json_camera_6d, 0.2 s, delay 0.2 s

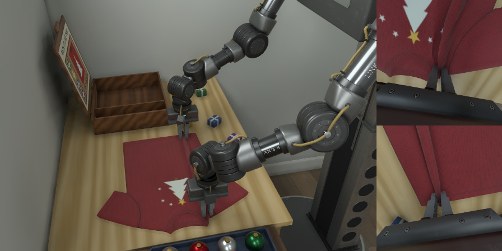R -19 38 1381, 3 81 58, -98 13 -14, 11. L 56 254 1078, 2 81 58, 98 -13 15, 10. Base. Camera 1610, -2 -81 -58
{"right": {"position": [-0.019, 0.038, 1.381], "rotation": [0.195, 0.567, -0.800, -0.980, 0.135, -0.143], "gripper": 0.011}, "left": {"position": [0.056, 0.254, 1.078], "rotation": [-0.198, -0.566, 0.801, 0.980, -0.133, 0.148], "gripper": 0.010}, "base": [0.000, 0.000, 0.000]}

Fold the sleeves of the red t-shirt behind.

{"right": {"position": [-0.019, 0.040, 1.382], "rotation": [0.195, 0.567, -0.800, -0.980, 0.135, -0.143], "gripper": 0.008}, "left": {"position": [0.057, 0.255, 1.078], "rotation": [-0.198, -0.566, 0.801, 0.980, -0.133, 0.148], "gripper": 0.007}, "base": [0.000, 0.000, 0.000]}
